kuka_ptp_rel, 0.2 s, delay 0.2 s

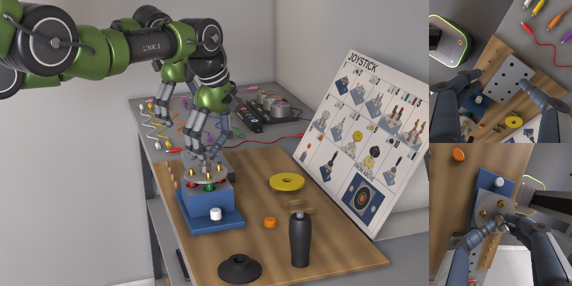R joints -34 45 41 -5 -63 -169, 605 134 141, -27 -13 -95, -87 -39 30, 14, tips 0 -16 144, 12 14 147, -12 16 146. L joints 15 16 88 -10 -69 -164, 594 371 142, -6 -3 -100, 86 50 -7, 63, tips 0 41 145, 12 -39 147, -12 -40 147. Torso joints 776. Base. Camera 395 -940 601, 19 91 -37, 97 -23 -6

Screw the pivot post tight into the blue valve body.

R: PTP_REL {A1 0.02, A2 0.37, A3 -0.72, A4 -0.22, A5 0.25, A6 0.48}
R: GRIP(13.5)
R: SET_thumb({thumb_x 0.0, thumb_y -4.0, thumb_z 1.5})
R: SET_index({index_x 0.0, index_y 2.3, index_z 1.4})
R: SET_middle({middle_x 0.0, middle_y -4.4, middle_z 0.2})
L: GRIP(63.7)
